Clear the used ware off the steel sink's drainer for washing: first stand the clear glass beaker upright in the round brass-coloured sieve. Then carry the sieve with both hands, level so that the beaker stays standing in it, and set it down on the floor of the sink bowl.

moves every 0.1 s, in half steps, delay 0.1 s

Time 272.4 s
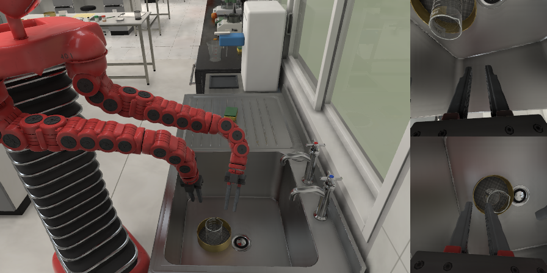C534 R484721468512598515596492473022e429633457 L516723455480574436596500470022e486651511

done
